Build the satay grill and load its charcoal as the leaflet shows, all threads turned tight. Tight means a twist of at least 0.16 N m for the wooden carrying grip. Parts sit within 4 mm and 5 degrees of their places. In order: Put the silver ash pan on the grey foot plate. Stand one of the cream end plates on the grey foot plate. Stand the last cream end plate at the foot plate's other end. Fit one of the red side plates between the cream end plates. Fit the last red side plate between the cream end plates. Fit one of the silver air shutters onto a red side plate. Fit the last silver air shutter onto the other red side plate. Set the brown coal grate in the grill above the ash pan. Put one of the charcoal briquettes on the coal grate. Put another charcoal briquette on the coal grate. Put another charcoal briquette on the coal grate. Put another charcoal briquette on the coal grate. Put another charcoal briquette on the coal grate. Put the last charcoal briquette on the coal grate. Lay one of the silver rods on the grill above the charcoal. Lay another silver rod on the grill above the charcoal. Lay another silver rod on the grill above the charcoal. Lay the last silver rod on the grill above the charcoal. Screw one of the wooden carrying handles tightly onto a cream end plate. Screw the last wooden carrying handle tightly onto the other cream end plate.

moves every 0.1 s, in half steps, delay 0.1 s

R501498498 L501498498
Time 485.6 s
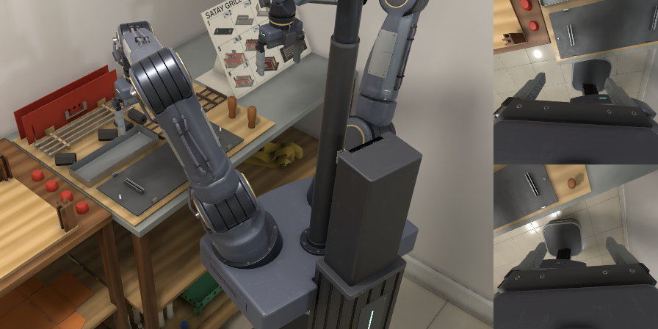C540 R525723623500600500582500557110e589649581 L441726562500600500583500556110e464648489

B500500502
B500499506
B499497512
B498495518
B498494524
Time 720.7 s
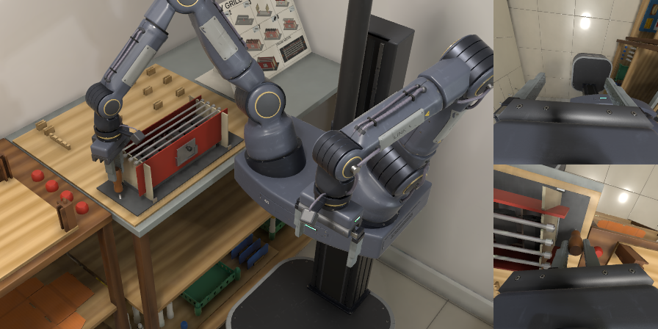C540 R419769562501600499464500407026e464658599 L541726463500600500423500564110e604648504

R503506501
hold
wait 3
R503508501e490508503
R503518501
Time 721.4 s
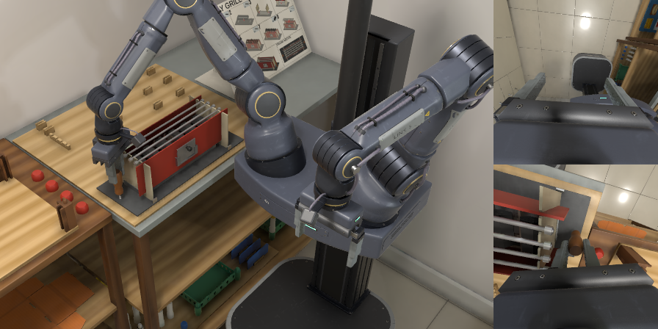C540 R419770562501600499464500407026e463659599 L541726463500600500423500564110e604648504

R501524502
R500520500
R501512502
hold
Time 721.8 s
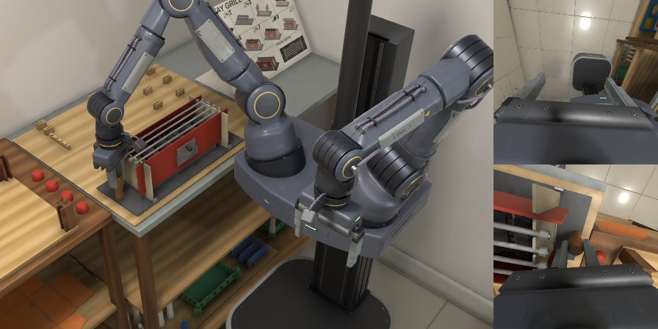C540 R419774562501600500464500407026e460660599 L541726463500600500423500564110e604648504

hold
R498500501501546502500
R498500501501592502500
R498500501501612502500
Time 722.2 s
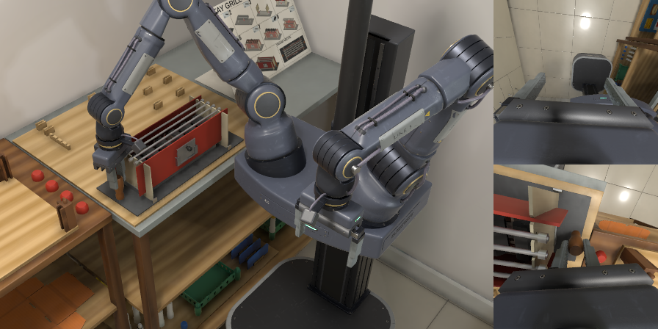C540 R419774562501600500445500416026e461660597 L541726463500600500423500564110e604648504

R498500501502616499500
R498502501502614499500
R498502501502618499500
R498502501502614499500
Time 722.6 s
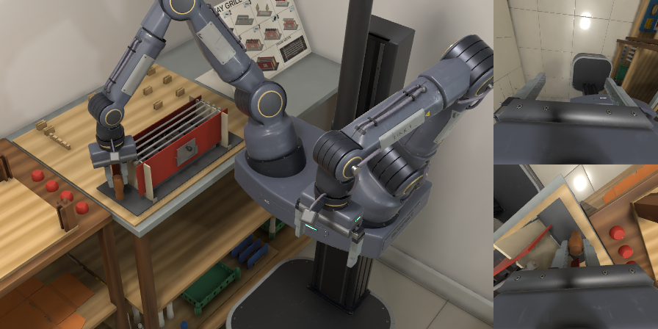C540 R419775562501600500401500483026e462659593 L541726463500600500423500564110e604648504

R498502501502616499500
R498502501500614500500
R498502501500614500500
R498502501500616500500
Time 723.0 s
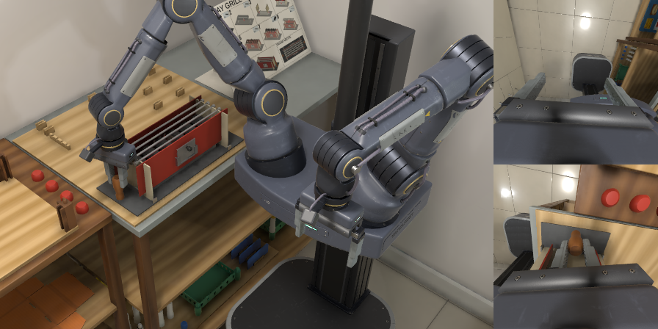C540 R419775562501600500421501561026e464658588 L541726463500600500423500564110e604648504

R498502501500614500500
R498502501502616499500
R498502501502614499500
R498502501502618499500
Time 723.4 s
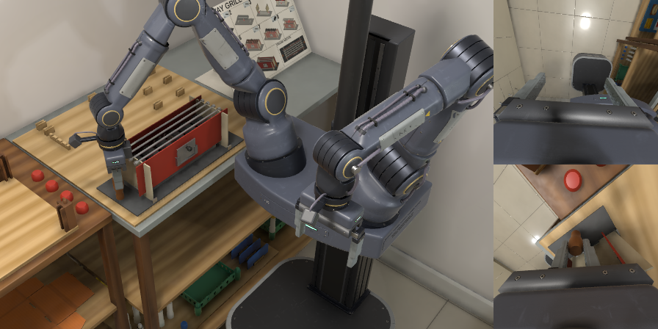C540 R419775562501600500491500600026e466657583 L541726463500600500423500564110e604648504

R498502501501614502500
R498502501501616502500
R498502501503618501500
R498502501502616499500
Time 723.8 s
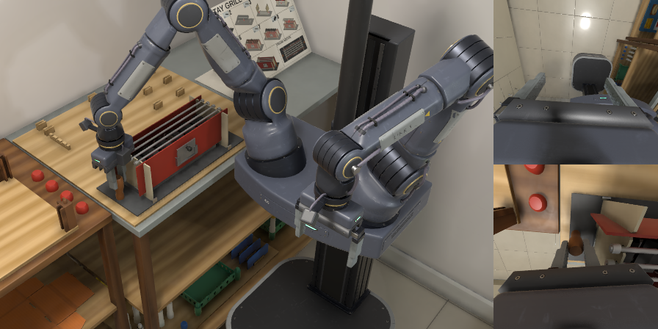C540 R419775562501600499567500574026e468657576 L541726463500600500423500564110e604648504

R498502501500616500500
R498502501500616500500
R498502501502616499500
R498502501502618499500
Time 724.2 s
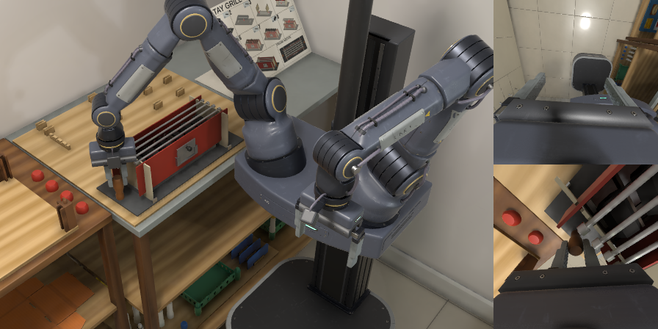C540 R419775562500600499600500502026e471658568 L541726463500600500423500564110e604648504

R498502501502616499500
R498502501500614500500
R498502501500616500500
R498502501502618499500
